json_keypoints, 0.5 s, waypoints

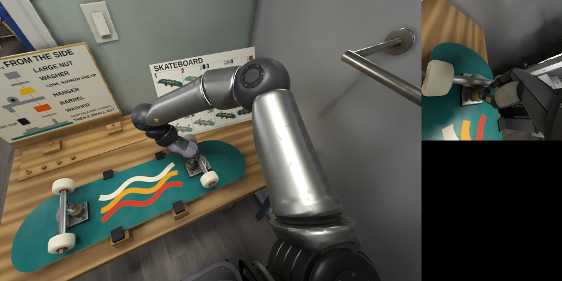R 440 -111 122, 0 0 -100, -66 -75 0, 4, tips 18 28 104, 13 51 106, 6 38 53, -8 36 47. Base. Head -25 52. Camera 119 -32 637, 56 -26 -79, -42 -91 0
{"arm": {"points": [440.4, -110.1, 242.1, 448.0, -101.7, 122.1, 432.3, -119.6, 122.2], "thumb": [17.8, 28.0, 104.0], "index": [13.0, 50.7, 105.5], "middle": [5.6, 38.1, 52.5], "ring": [-8.1, 35.7, 46.8]}, "base": [0.0, 0.0, 0.000], "head": [-0.435, 0.906]}

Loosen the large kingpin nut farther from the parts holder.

{"arm": {"points": [442.8, -112.3, 242.0, 448.3, -104.6, 122.0, 436.5, -120.7, 122.1], "thumb": [10.0, 58.2, 88.8], "index": [19.4, 15.6, 83.4], "middle": [5.6, 38.2, 52.5], "ring": [-8.1, 35.0, 47.2]}, "base": [0.2, -0.2, -0.001]}
